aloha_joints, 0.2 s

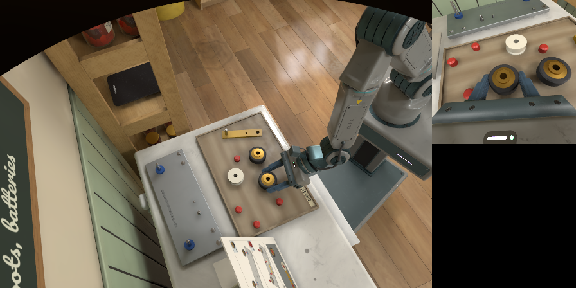R joints 16 37 15 137 -143 51 -14, 547 -110 31, 67 -43 -61, -54 -84 0, 57. Torso joints 520. Base. Camera 869 106 919, -28 -42 -86, -75 66 -8
[0.278, 0.638, 0.257, 2.384, -2.499, 0.889, -0.250, 0.52, 0.520, 0.000, 0.000, 0.000]

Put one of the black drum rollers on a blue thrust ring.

[0.292, 0.576, 0.250, 2.372, -2.480, 0.817, -0.290, 0.43, 0.520, 0.000, 0.000, 0.000]
